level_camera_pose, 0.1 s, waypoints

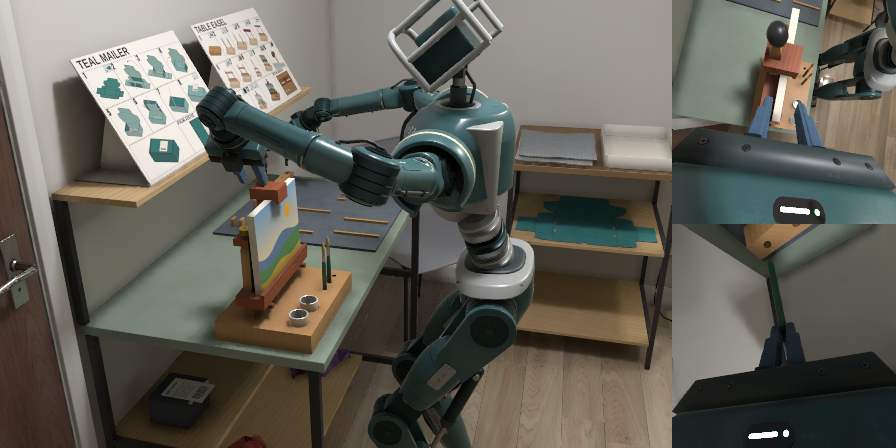R -185 669 2310, -63 57 53, -64 0 -76, 8. L -180 469 1345, 17 82 55, 95 1 -31, 32. Base. Camera 835, -1 39 92, 100 3 0
R454667828437557553436500424008 L455617586517582555595501469032 B500500500

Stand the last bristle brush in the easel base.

R454667819432557547443500418000 L455617586516581556595501470032
